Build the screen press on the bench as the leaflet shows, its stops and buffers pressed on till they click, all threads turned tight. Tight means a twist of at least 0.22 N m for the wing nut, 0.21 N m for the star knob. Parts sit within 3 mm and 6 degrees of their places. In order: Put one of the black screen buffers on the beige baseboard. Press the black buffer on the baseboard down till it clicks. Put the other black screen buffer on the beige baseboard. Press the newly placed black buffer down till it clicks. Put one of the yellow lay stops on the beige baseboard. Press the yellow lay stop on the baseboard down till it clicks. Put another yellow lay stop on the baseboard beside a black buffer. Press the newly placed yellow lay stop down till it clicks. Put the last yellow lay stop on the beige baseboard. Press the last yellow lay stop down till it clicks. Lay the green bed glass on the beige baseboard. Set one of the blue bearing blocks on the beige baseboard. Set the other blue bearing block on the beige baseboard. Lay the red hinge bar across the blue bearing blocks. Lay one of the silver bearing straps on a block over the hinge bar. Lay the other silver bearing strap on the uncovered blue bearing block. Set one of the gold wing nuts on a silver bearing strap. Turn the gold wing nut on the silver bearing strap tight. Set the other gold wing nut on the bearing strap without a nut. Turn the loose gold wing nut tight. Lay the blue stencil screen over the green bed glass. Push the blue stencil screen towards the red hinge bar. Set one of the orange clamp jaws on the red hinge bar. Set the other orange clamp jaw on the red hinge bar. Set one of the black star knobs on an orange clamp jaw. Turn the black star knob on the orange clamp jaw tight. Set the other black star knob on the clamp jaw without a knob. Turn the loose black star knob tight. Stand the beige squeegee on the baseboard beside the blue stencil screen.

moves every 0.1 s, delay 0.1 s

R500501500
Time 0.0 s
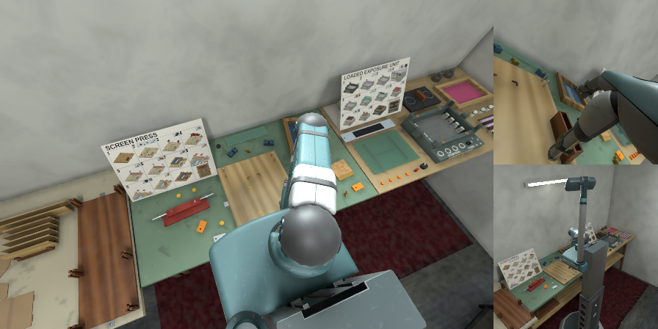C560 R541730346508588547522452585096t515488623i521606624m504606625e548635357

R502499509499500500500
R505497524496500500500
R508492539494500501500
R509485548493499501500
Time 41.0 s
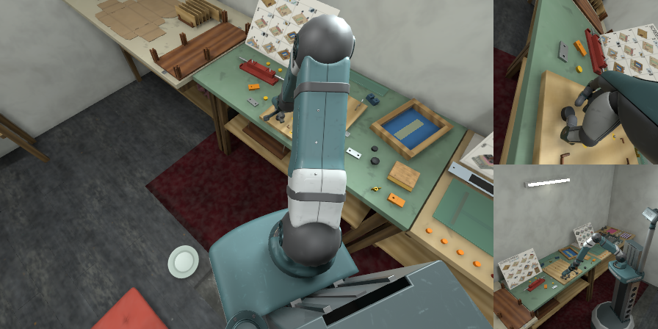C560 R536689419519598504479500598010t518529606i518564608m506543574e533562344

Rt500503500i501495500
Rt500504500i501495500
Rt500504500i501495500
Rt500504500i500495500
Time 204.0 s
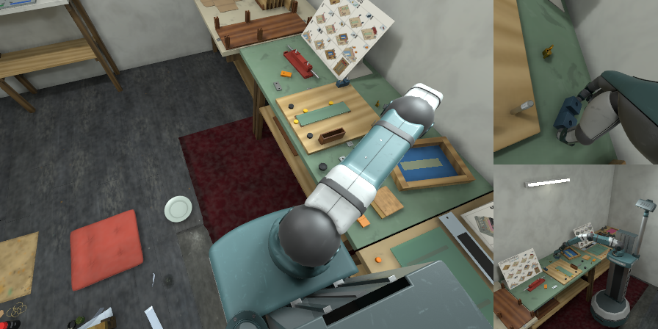C560 R664691414513599492556499583035t515512624i515579625m506544567e589600336

R502501498511522512500
R502501497512523510500
R502501497513522510500
R501501497514522509500
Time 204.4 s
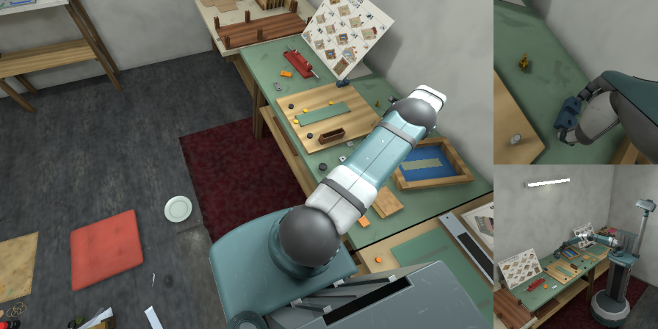C560 R664691414495600507579500561035t515512624i515579625m506544567e590599335

R500502497515522508500
R500503496517521507500
R500502496518520506500
R500503496516517504500
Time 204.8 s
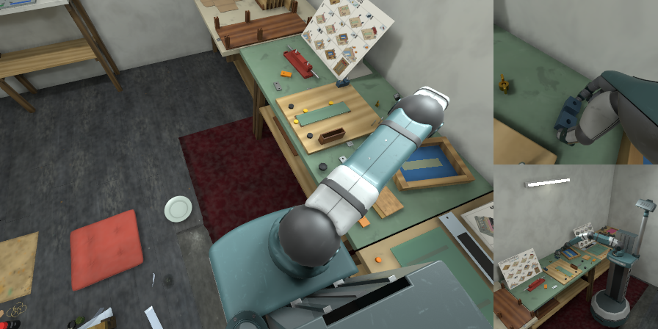C560 R665691413489594531594500533035t515512624i515579625m506544567e591595333

R500502497514513503500
R500502498508507502500
R499502499503503501500
hold
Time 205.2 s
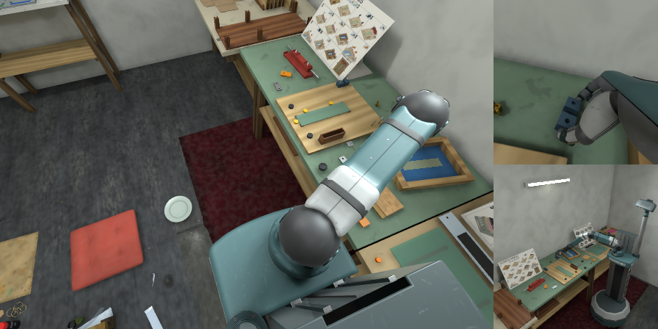C560 R665691413492586551599500515035t515512624i515579625m506544567e591593332

hold
hold
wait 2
R500502501
hold
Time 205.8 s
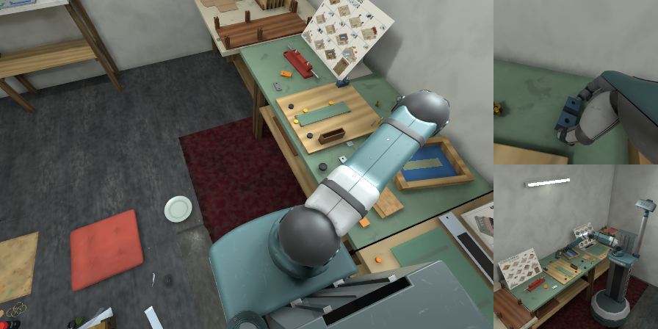C560 R664691413492585551599500514034t515512624i515579625m506544567e591593332

hold
hold
Rt500503500i500497500
Rt500501500i500500501
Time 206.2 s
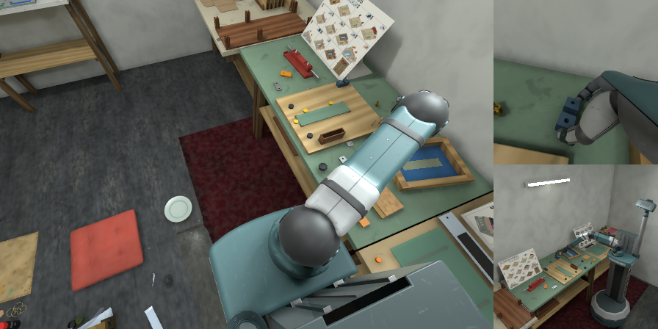C560 R664691413492586551599500515035t515512624i515579625m506544567e591593332

Rt500498500i500502500
Rt500496500i500504500
Rt500492500i500508499m500500502
Rt500494500i500507500m500500504
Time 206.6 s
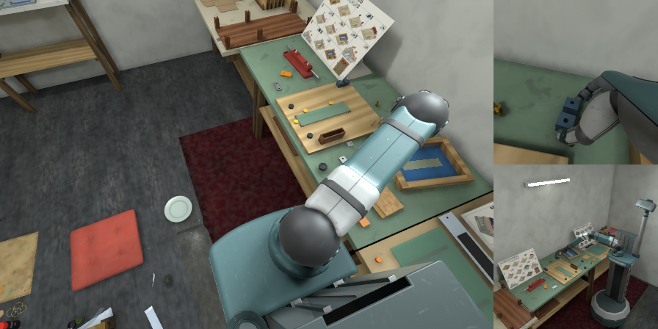C560 R664691413492586551599500515038t515510624i515582625m506544567e591593332

Rt500497500m500500505
Rm500500504
Rm500500503
hold
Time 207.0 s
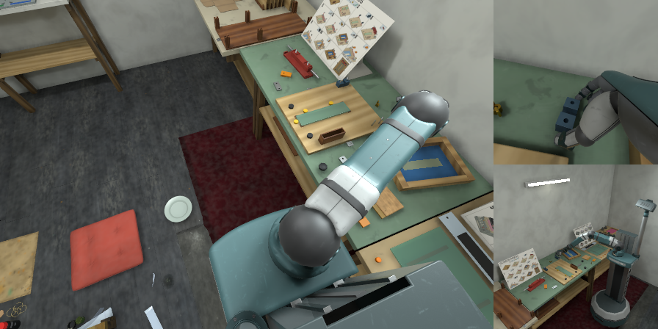C560 R664691413492586551599500515046t515505624i515589625m506544573e591593332

hold
R499500501495495498500
R499500503491491498500
R499500503493493498500
hold
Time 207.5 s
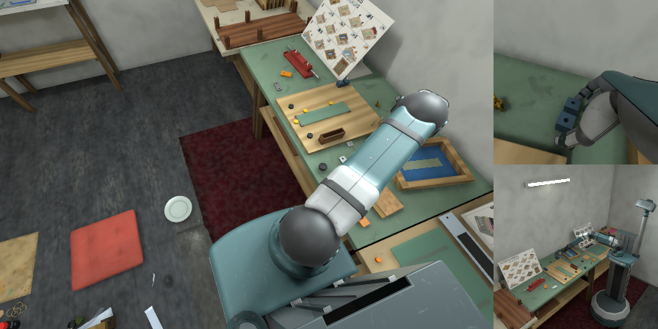C560 R664691413491589545598500521046t515505624i515589625m506544574e590594333

R500500500
R500500500
hold
hold
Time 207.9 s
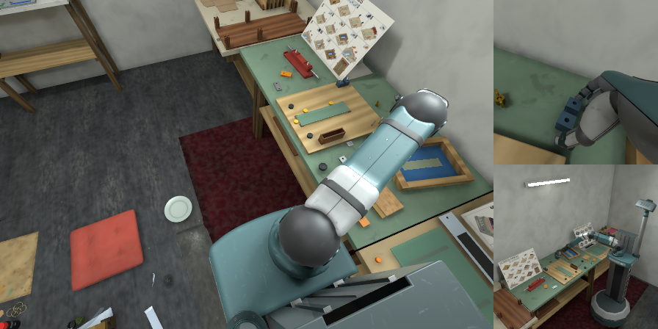C560 R664691414490590543597499523046t515505624i515589625m506544574e590594333

Rt500506500i500495500
hold
hold
Rt500505500i500495500
Rt500504500i500495500
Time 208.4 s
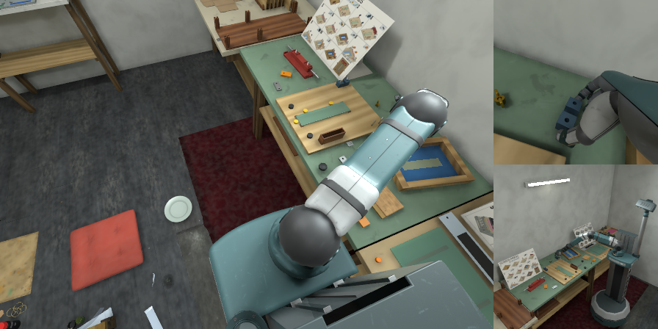C560 R664691414490590543597499523038t515510624i515584625m506544574e590594333

Rt500504500i501495500
Rt500499500i500499500
Rt501504500i501496500
Rt501508500i501492500m500500497
Rt501511499i501490499
Ri501490499m500500497
